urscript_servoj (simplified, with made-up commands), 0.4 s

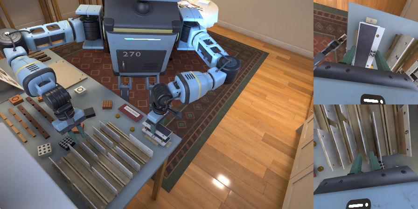R joints 120 61 -110 108 -93 55 3, 517 -287 77, 24 24 -94, 70 -72 0, 24. L joints 111 22 -98 99 85 -81 -58, 470 56 69, 0 0 -100, 70 -71 0, 57. Torso joints 425. Base. Camera 993 -70 767, -69 14 -71, 12 99 8
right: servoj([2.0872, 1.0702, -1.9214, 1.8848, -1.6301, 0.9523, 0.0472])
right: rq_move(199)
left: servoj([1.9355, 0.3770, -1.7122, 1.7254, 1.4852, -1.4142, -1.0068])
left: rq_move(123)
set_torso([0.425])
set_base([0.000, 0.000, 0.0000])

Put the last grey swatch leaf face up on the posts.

right: servoj([2.0236, 1.0505, -1.9336, 1.8546, -1.6740, 0.8935, 0.0519])
left: servoj([1.8901, 0.3691, -1.7336, 1.7020, 1.4412, -1.3816, -1.0131])
left: rq_move(136)
set_base([0.000, 0.000, 0.0001])
